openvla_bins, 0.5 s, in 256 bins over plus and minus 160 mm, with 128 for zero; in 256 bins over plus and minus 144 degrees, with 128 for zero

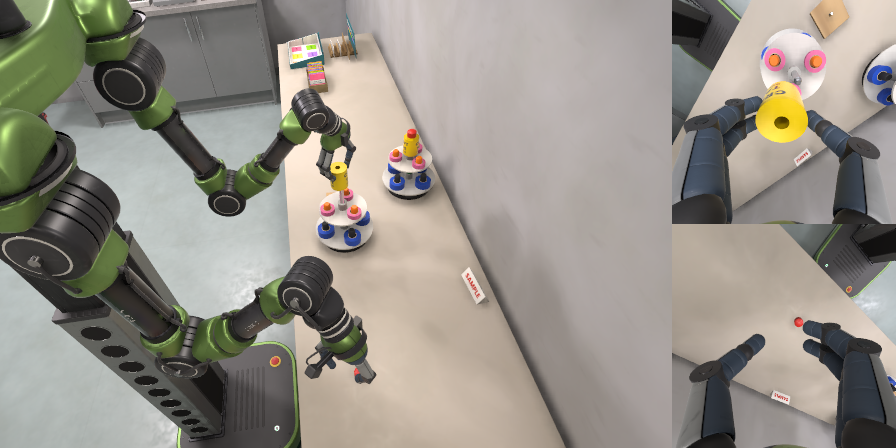R 21 281 779, 7 67 74, -77 -43 47, 41, tips 0 -30 146, 12 29 146, -12 29 146. L 7 -156 1137, 7 68 73, 73 -54 43, 44, tips 0 30 145, 12 -31 146, -12 -31 147. Base. Camera 1044, -7 -68 -73

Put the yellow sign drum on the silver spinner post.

128 128 128 128 128 128 85 128 128 128 128 128 128 128 128 128 131 117 149 128 128 128 59 128 128 128 128 128 128 128 128 128 128 128 128
